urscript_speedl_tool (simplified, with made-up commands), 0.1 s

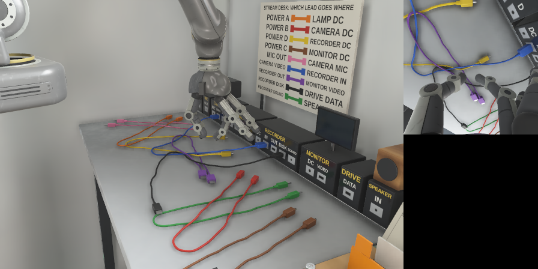R 23 326 932, 2 100 0, 94 -2 -35, 19, tips 0 -22 176, 30 124 157, 0 20 178, -30 122 159. Base. Camera 1267, 0 34 94, 100 0 0

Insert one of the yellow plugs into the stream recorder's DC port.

speedl(in_tool([0.044, 0.056, 0.011, -0.02, 0.01, 1.44]), a=5)
rq_move(220)
set_thumb([0.000, 0.000, 0.000])
set_index([0.000, 0.000, 0.000])
set_middle([0.000, 0.000, 0.000])
set_ring([0.000, 0.000, 0.000])
set_base([0.000, 0.000, 0.00])
